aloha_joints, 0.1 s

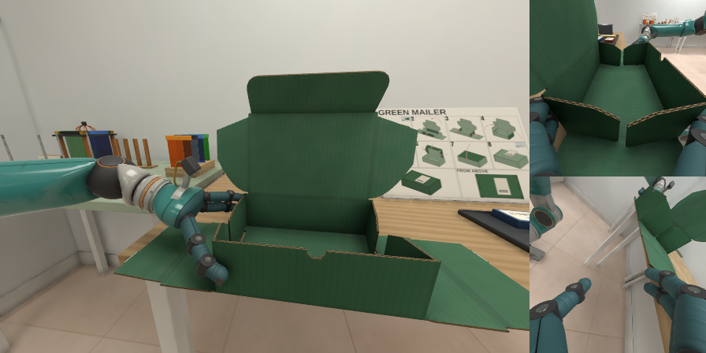R joints -1 43 21 98 113 -82 -51, 333 -338 745, 28 87 -40, 70 10 71, 74, tips 0 -46 146, 12 45 146, -12 45 147. L joints 45 58 -35 104 122 -48 14, 447 76 820, 2 -93 -36, -100 0 -4, 126, tips 0 95 132, 12 -85 139, -12 -82 142. Torso joints 410. Base. Head 7 16. Camera 192 11 986, 96 12 -27, 12 -99 0
[0.793, 1.019, -0.613, 1.819, 2.131, -0.843, 0.241, 1.00, 0.000, 0.095, 0.132, 0.012, -0.085, 0.139, -0.012, -0.082, 0.142, -0.018, 0.743, 0.371, 1.711, 1.977, -1.423, -0.882, 0.59, 0.000, -0.046, 0.146, 0.012, 0.045, 0.146, -0.012, 0.045, 0.147, 0.410, 0.000, 0.000, 0.000, 0.120, 0.275]

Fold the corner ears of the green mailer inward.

[0.795, 1.016, -0.615, 1.815, 2.133, -0.847, 0.242, 1.00, 0.000, 0.088, 0.136, 0.012, -0.079, 0.142, -0.012, -0.074, 0.146, 0.011, 0.698, 0.300, 1.730, 1.911, -1.365, -0.872, 0.59, 0.000, -0.047, 0.146, 0.012, 0.046, 0.146, -0.012, 0.046, 0.147, 0.410, 0.000, 0.000, 0.000, 0.117, 0.273]
